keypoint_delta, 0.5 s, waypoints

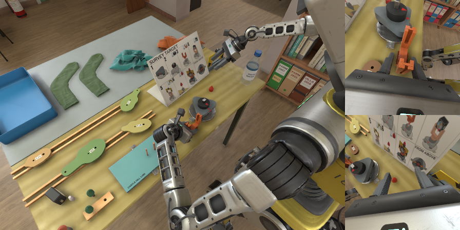R 217 636 789, -67 74 -6, -9 0 100, 63. L 84 738 467, 56 63 54, 70 0 -72, 44. Base. Camera 774, 0 81 59, 100 0 0

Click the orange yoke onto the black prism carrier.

R523494533472497579540497560 L500501500 B500500500
